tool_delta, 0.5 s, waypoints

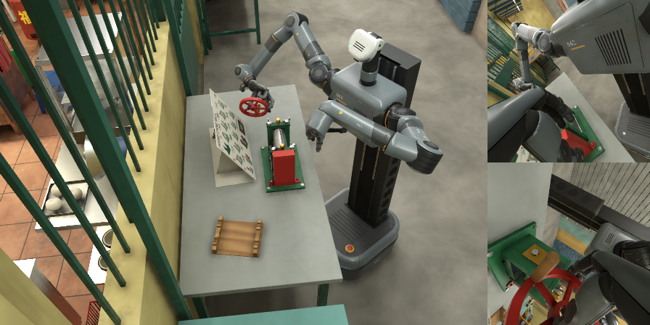R -44 1324 1595, -14 23 -96, 98 13 -11, 80, tips 18 -1 125, 28 96 126, 6 94 125, -14 43 56. L 179 1192 1195, -1 100 0, 2 0 -100, 42, tips 17 -17 123, 26 -76 125, 6 -77 124, -13 -40 67. Base. Camera 1547, -7 73 68, 100 9 0

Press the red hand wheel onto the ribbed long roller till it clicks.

R562591487486476478485t499528501i500486502m500479497r500500500 L500500500t500500500i500500500m500500500r500500500 B500500500
